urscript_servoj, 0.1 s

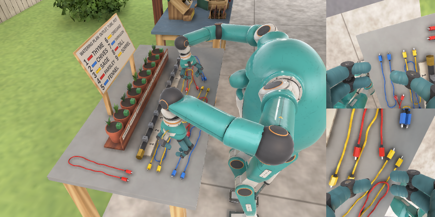R joints 69 58 -50 107 89 -111 -143, 395 -233 111, -24 -12 -96, -87 -41 27, 26, tips 0 -22 130, 12 21 131, -12 21 131. L joints 74 105 -55 114 -73 90 11, 369 418 231, 2 1 -100, 94 -34 2, 26, tips 0 22 129, 12 -21 130, -12 -21 130. Torso joints 474. Base. Camera 214 986 933, 23 -73 -65, -97 -23 -8
servoj([1.1963, 1.0043, -0.8720, 1.8598, 1.5617, -1.9448, -2.5017]) # right
rq_move(202) # right
set_thumb([0.000, -0.022, 0.130]) # right
set_index([0.012, 0.021, 0.131]) # right
set_middle([-0.012, 0.021, 0.131]) # right
servoj([1.2981, 1.8315, -0.9563, 1.9919, -1.2817, 1.5670, 0.1896]) # left
rq_move(202) # left
set_thumb([0.000, 0.022, 0.129]) # left
set_index([0.012, -0.021, 0.130]) # left
set_middle([-0.012, -0.021, 0.130]) # left
set_torso([0.474])
set_base([0.000, 0.000, 0.0000])

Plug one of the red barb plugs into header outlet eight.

servoj([1.1982, 1.0017, -0.8732, 1.8587, 1.5617, -1.9465, -2.4998]) # right
rq_move(200) # right
set_thumb([0.000, -0.023, 0.129]) # right
servoj([1.2964, 1.8331, -0.9571, 1.9902, -1.2810, 1.5647, 0.1856]) # left
set_thumb([0.000, 0.021, 0.129]) # left
set_index([0.012, -0.022, 0.130]) # left
set_middle([-0.012, -0.022, 0.130]) # left
set_base([-0.002, -0.018, -0.0132])
